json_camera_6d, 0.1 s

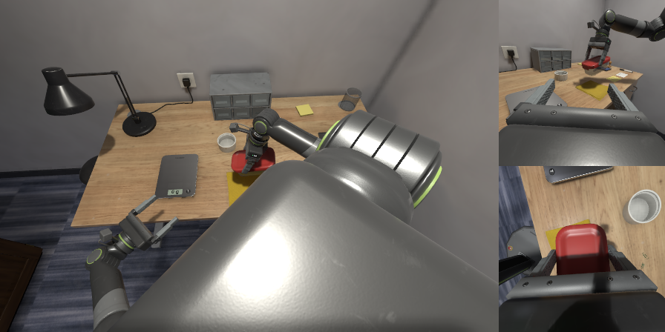R -13 -26 798, -31 52 80, 4 -83 56, 97. L -280 142 678, 66 -63 40, 75 56 -35, 103. Camera 1547, 0 -53 -85
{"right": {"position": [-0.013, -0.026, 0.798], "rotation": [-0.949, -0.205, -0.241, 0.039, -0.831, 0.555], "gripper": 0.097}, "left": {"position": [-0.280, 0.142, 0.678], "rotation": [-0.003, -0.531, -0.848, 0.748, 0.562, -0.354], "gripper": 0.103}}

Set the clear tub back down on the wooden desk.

{"right": {"position": [0.032, -0.044, 0.819], "rotation": [-0.919, -0.373, -0.127, 0.262, -0.821, 0.507], "gripper": 0.060}, "left": {"position": [-0.280, 0.142, 0.678], "rotation": [-0.004, -0.530, -0.848, 0.748, 0.561, -0.354], "gripper": 0.103}}
